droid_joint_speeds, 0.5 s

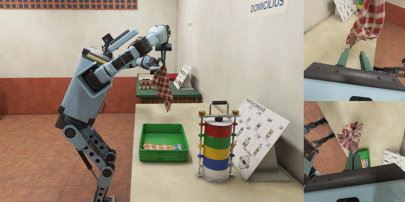R joints 150 11 -91 69 117 -114 -21, 491 -68 427, -2 -14 -99, 99 -13 0, 2. L joints 121 59 -88 114 126 -42 -38, 491 109 283, 16 -84 -51, -98 -18 -1, 34. Torso joints 413. Base. Camera 269 -1713 580, 8 96 -25, 100 -9 0

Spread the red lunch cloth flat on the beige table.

[0.00, 0.00, 0.00, 0.00, 0.00, 0.00, 0.00, 1.00, -0.69, 0.29, 0.26, 0.24, 0.34, 0.59, -0.66, 0.69, 0.000, 0.000, 0.000, 0.000]
